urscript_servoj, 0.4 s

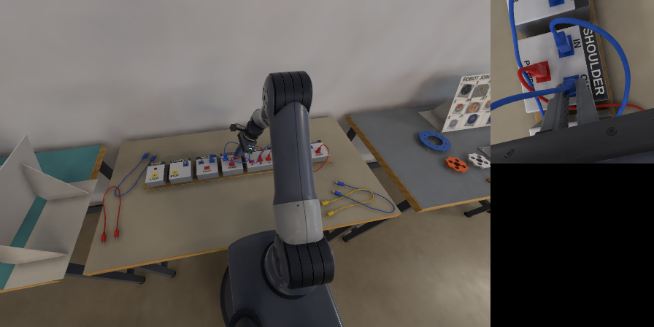R joints 3 58 76 34 55 -119, 565 80 77, -4 46 -89, 100 7 -1, 12. Torso joints 573. Base. Head -10 54. Camera 13 141 769, 58 -10 -81, -18 -98 0
servoj([0.0445, 1.0037, 1.3295, 0.5924, 0.9641, -2.0701])
rq_move(228)
set_torso([0.573])
set_base([0.000, 0.000, 0.0000])
set_head([-0.1760, 0.9430])

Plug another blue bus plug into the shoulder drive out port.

servoj([0.0430, 1.0016, 1.3273, 0.5851, 0.9655, -2.0614])
rq_move(193)
set_base([0.000, 0.000, -0.0002])
set_head([-0.1743, 0.9434])
